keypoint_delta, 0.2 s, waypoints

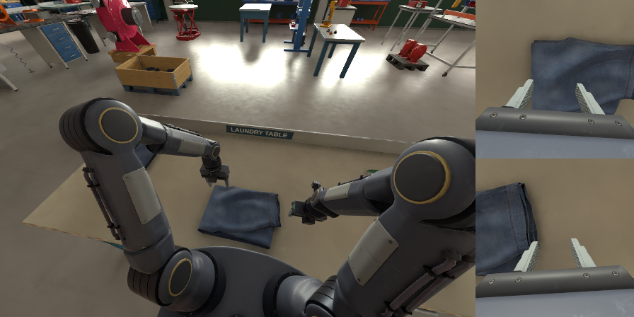R 253 653 256, -4 98 21, 98 9 -20, 56. L -86 625 387, 9 99 -5, 97 -10 -21, 74. Base. Head 11 49. Camera 1581, 0 75 66, 100 0 0

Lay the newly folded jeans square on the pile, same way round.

R500500500 L450507483505497503505501501
